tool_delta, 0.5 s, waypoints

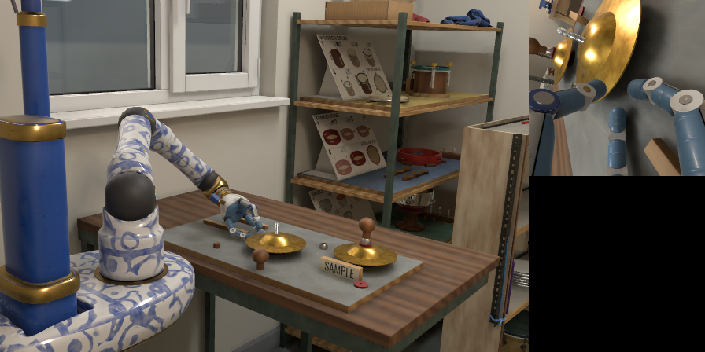R -7 529 1581, 59 37 -71, -24 93 29, 24, tips 0 -20 146, 17 10 147, -17 10 146. Base. Camera 1433, 1 23 97, 100 -3 0

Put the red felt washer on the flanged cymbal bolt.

R500485496490494497514t500491500i508504500m492504501
